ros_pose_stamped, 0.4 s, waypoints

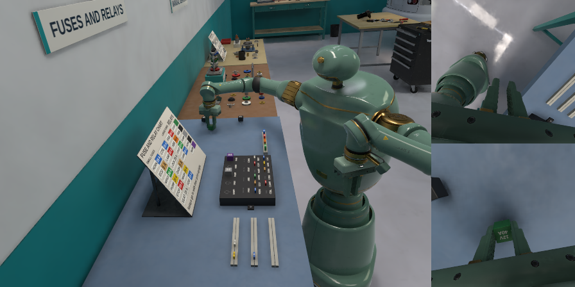R 367 -608 30, 0 0 -100, -58 81 0, 27. L 373 300 152, 1 0 -100, 96 -26 1, 15. Base. Camera 1060 777 765, -40 -78 -48, -87 49 -8
right_pose: {position: {x: 0.3671, y: -0.6076, z: 0.0300}, orientation: {x: -0.306, y: 0.952, z: -0.001, w: 0.001}}
right_gripper: {position: 0.0269}
left_pose: {position: {x: 0.3734, y: 0.2997, z: 0.1522}, orientation: {x: 0.795, y: 0.607, z: 0.002, w: 0.003}}
left_gripper: {position: 0.0152}
base: {forward: 0.0000, left: 0.0000, turn_left: 0.000}

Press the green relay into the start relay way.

right_pose: {position: {x: 0.3668, y: -0.6076, z: 0.0453}, orientation: {x: -0.306, y: 0.952, z: -0.001, w: 0.001}}
right_gripper: {position: 0.0000}
left_pose: {position: {x: 0.3735, y: 0.2998, z: 0.1520}, orientation: {x: 0.795, y: 0.607, z: 0.002, w: 0.003}}
base: {forward: 0.0000, left: 0.0003, turn_left: 0.001}
